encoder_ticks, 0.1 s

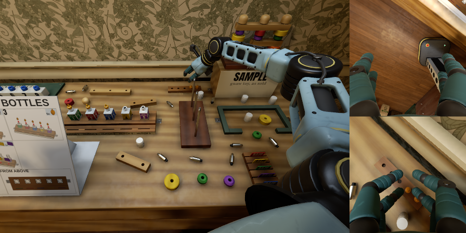R joints 92 60 -103 63 107 -47 71, 656 -441 81, 55 16 -82, 28 -96 0, 15, tips 19 -15 131, 19 15 131, -19 15 131, -19 -15 131. L joints 31 116 -13 119 -61 96 -69, 329 403 242, 0 0 -100, 0 -100 0, 112, tips 19 66 131, 19 -66 131, -19 -66 131, -19 66 131. Torso joints 679. Base. Head -30 48. Camera 121 -41 518, 58 -34 -74, -51 -86 0
3097,2731,881,2763,3264,1509,2857,15,19,-15,131,19,15,131,-19,15,131,-19,-15,131,2399,3365,1897,3401,1355,3138,1258,112,19,66,131,19,-66,131,-19,-66,131,-19,66,131,679,0,0,2048,1702,2589

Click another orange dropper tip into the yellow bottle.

3097,2731,879,2765,3259,1513,2863,14,19,-16,131,19,16,131,-19,15,131,-19,-15,131,2399,3365,1898,3401,1355,3138,1258,112,19,66,131,19,-66,131,-19,-66,131,-19,66,131,679,0,0,2048,1702,2589
